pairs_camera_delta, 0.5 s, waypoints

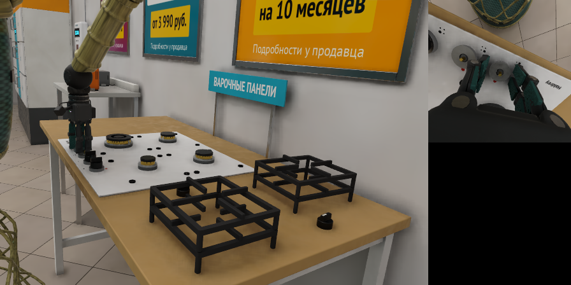R -453 10 1138, -7 97 24, -65 -23 73, 51. Base. Camera 344, 7 -97 -24

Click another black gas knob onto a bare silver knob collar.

position x=+29 y=-42 z=-32 | base forward=+0 left=+0 turn_left=+0.0
